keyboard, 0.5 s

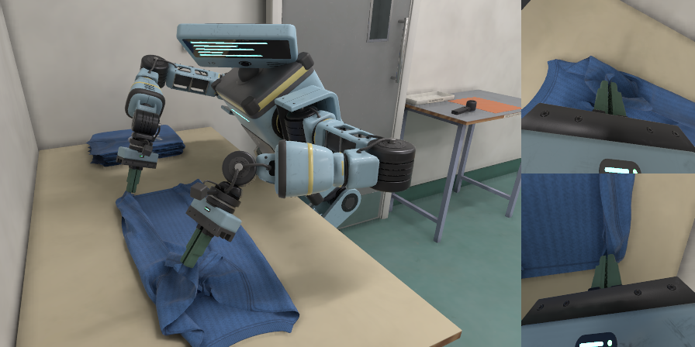R -401 527 1066, -23 92 -32, -69 -39 -61, 2. L -145 472 633, -49 77 -41, -64 0 77, 4. Base. Camera 572, 0 41 91, 100 0 0

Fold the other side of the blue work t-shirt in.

R> a18 r13 s9 i1 e9 l7 x2 L> a43 r41 s20 z3
